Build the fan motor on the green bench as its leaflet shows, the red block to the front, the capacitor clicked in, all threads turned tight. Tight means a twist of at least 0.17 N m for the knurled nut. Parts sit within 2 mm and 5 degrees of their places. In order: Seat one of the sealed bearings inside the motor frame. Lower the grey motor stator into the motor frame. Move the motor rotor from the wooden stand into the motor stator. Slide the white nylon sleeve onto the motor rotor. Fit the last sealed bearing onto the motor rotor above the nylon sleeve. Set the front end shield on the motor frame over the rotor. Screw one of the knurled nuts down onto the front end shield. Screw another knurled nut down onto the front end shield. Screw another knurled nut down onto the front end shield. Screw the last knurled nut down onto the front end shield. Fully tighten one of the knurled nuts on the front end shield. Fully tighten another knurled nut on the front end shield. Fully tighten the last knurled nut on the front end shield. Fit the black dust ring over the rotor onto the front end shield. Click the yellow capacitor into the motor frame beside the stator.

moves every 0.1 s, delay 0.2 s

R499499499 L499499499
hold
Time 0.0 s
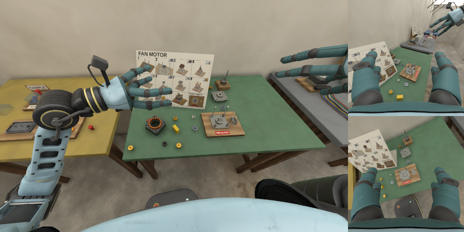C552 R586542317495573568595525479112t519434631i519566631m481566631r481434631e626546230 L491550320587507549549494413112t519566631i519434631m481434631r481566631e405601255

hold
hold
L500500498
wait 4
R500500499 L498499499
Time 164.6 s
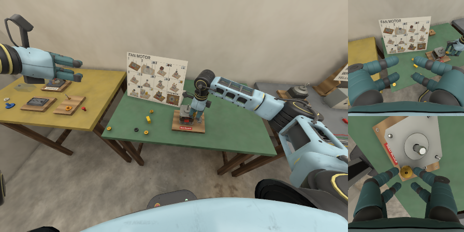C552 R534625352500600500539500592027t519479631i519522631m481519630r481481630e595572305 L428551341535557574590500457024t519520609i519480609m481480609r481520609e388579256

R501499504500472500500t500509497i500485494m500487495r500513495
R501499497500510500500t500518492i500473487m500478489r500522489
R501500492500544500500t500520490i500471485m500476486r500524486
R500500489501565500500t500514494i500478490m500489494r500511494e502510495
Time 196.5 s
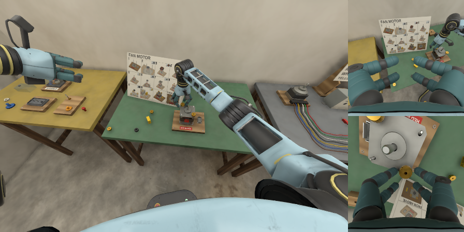C552 R515627376500600501403500474027t519478630i519521630m481520630r481479630e558577312 L428551341535557574590500457024t519520609i519480609m481480609r481520609e389579256

R492498492500431500500t500492503i500509502
R493498489500423500500t500491504i500510503m500518506r500483506
R496499488500421499500t500494502i500507502
R499500487500426499500t500499500r500496501
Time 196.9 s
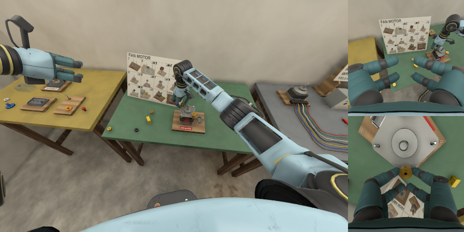C552 R512627375500600501434501425028t519478631i519522631m481516630r481483630e559576313 L428551340535557574590500457024t519520609i519480609m481480609r481520609e389579256

R505501487500435499500t500507499i500494500m500496500r500505500
R511501489500454499500i500487499r500505500
Ri500492499r500506500
Rt500506500i500492499m500495500r500505500
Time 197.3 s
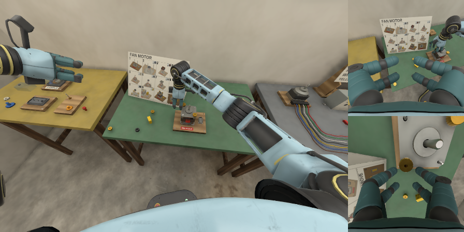C552 R510626372499600502497501400034t519476632i519526632m481522631r481478631e563576312 L429552340535557574590499457024t519520609i519480609m481480609r481520609e391579255

Rt500505500i500494499m500495500r500505500
Rt500509497i500488496m500489496r500512496
Rt500520490i500472486m500474486r500527485
Rt500528484i500460474m500465476r500535475
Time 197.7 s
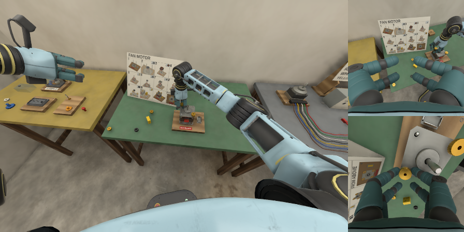C552 R511626371498600501519502402019t519482632i519517631m481516631r481484631e562576313 L429551341535557574590500457024t519520609i519480609m481480609r481520609e388579257

R501501499500501500500t500524487i500464479m500476484r500524483
R500500500500505501500t500523488i500467480m500479486r500520486
R500500501501511501500i500467481m500479487
R499499502501517501500i500467480m500478486r500521486
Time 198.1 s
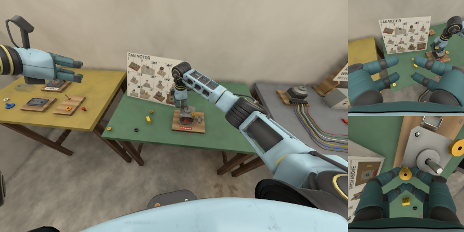C552 R512627371500600500520500402015t519484631i519515630m481505627r481496626e563576313 L428551341535557574590500457024t519520609i519480609m481480609r481520609e389579256

R499499503501521500500t499524487i500466479m500477485r500522485
R498499503501524500500
R498499504502525500500e493503499
R498499504502525501500e493503499
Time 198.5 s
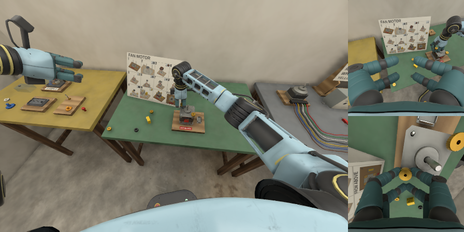C552 R512627371500600499506499400015t519484631i519515630m481506627r481496626e561576313 L428551341535557574590500457024t519520609i519480609m481480609r481520609e388579256

R499499504502525501500i500465479m500476484r500523484e494503499
R499499504501525500500
R499499504501525500500
R500499504501525500500
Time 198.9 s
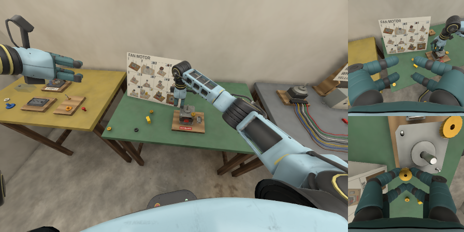C552 R512627373499600500480500402015t518484630i519515630m481505627r481496626e560576313 L428551341535557574590500457024t519520609i519480609m481480609r481520609e388579256

R500499504502525500500
R500499504502525500500
R500499504502525500500
R501499504502525500500
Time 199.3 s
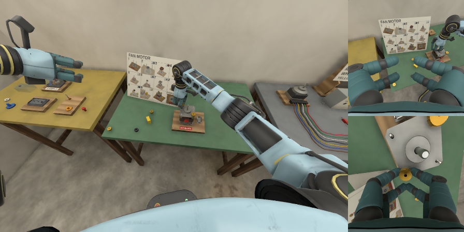C552 R512627374500600499452499412015t518484630i519515630m481505627r481496626e558576313 L428551341535557574590500457024t519520609i519480609m481480609r481520609e388579256

R501499504502525500500t501525486r500524483
R502499504501526500500i499464478m500475483
R502499504501525500500t502527485i499463477m500475482r500525482
R500500499500498500500i499463476m500474481r500526481
